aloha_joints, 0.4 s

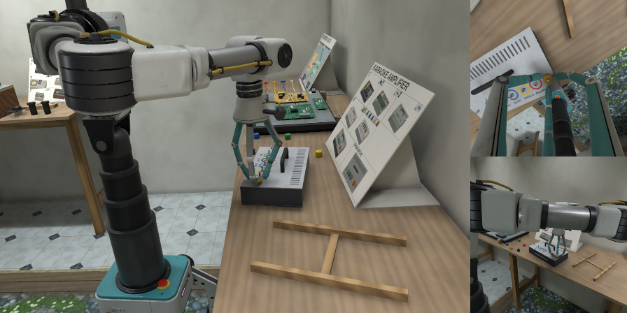R joints 86 55 -90 110 -96 86 29, 458 -195 77, 0 0 -100, -90 -45 0, 30, tips 0 -22 199, 18 11 200, -19 11 199. Torso joints 338. Base. Camera 549 -999 471, -16 91 -38, 99 13 -9
[1.493, 0.963, -1.562, 1.919, -1.677, 1.509, 0.498, 0.17, 0.000, -0.022, 0.199, 0.018, 0.011, 0.200, -0.019, 0.011, 0.199, 0.338, 0.000, 0.000, 0.000]

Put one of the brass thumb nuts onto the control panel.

[1.516, 0.964, -1.589, 1.917, -1.664, 1.495, -0.629, 0.18, 0.000, -0.022, 0.199, 0.019, 0.011, 0.200, -0.018, 0.010, 0.199, 0.337, 0.000, 0.000, 0.000]
